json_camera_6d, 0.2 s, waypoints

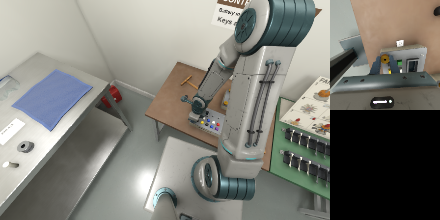R 167 53 787, 0 47 88, 48 -78 41, 23. Base. Camera 785, 0 -47 -88
{"arm": {"position": [0.167, 0.053, 0.787], "rotation": [-0.878, -0.422, 0.224, 0.478, -0.777, 0.410], "gripper": 0.023}, "base": [0.000, 0.000, 0.000]}

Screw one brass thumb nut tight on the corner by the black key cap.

{"arm": {"position": [0.167, 0.053, 0.787], "rotation": [-0.552, -0.735, 0.395, 0.834, -0.487, 0.259], "gripper": 0.017}, "base": [0.000, 0.000, 0.001]}
